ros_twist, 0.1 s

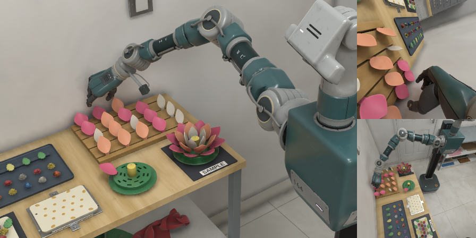R 347 -801 92, 11 -54 -84, 99 16 3, 34, tips 14 13 125, 15 80 125, 7 44 74, -9 40 66, -22 39 60. Base. Camera 659 681 1035, -30 -76 -57, -91 40 -5

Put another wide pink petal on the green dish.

twist: {linear: {x: 0.003, y: -0.004, z: -0.011}, angular: {x: 0.00, y: 0.00, z: 0.00}}
gripper: {position: 0.033}
thumb: {thumb_x: 0.000, thumb_y: 0.000, thumb_z: 0.000}
index: {index_x: 0.000, index_y: 0.000, index_z: 0.000}
middle: {middle_x: 0.000, middle_y: 0.000, middle_z: 0.000}
ring: {ring_x: 0.000, ring_y: 0.000, ring_z: 0.000}
little: {little_x: 0.000, little_y: 0.000, little_z: 0.000}
cmd_vel: {linear: {x: 0.000, y: 0.000}, angular: {z: 0.00}}
